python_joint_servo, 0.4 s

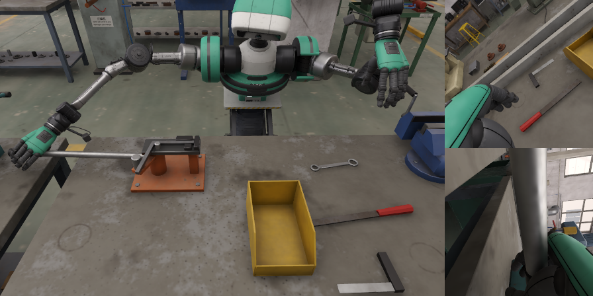R joints -37 114 1 49 -113 -5 -159, 549 -827 51, 22 -71 -66, 96 5 27, 21, tips 15 29 124, 21 65 125, 4 65 125, -12 65 122, -27 68 109. L joints 104 38 -34 86 56 -115 26, 567 265 326, 1 0 -100, -100 0 -1, 96, tips 15 12 123, 21 -106 124, 4 -106 125, -13 -107 122, -28 -104 102. Torso joints 162. Camera 1270 -168 707, -77 1 -64, 1 100 0
right.servo_j([-0.648, 1.983, 0.020, 0.851, -1.970, -0.093, -2.774])
right.gripper.move(0.021)
right.move_thumb(0.015, 0.029, 0.124)
right.move_index(0.021, 0.065, 0.125)
right.move_middle(0.004, 0.065, 0.125)
right.move_ring(-0.012, 0.065, 0.122)
right.move_little(-0.027, 0.068, 0.109)
left.servo_j([1.816, 0.664, -0.594, 1.497, 0.984, -2.012, 0.454])
left.gripper.move(0.096)
left.move_thumb(0.015, 0.012, 0.123)
left.move_index(0.021, -0.106, 0.124)
left.move_middle(0.004, -0.106, 0.125)
left.move_ring(-0.013, -0.107, 0.122)
left.move_little(-0.028, -0.104, 0.102)
torso.move(0.162)

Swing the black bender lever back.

right.servo_j([-0.725, 2.131, -0.133, 0.822, -1.924, -0.114, -2.570])
right.gripper.move(0.006)
right.move_thumb(0.013, 0.037, 0.123)
right.move_index(0.021, 0.064, 0.125)
right.move_little(-0.027, 0.067, 0.109)
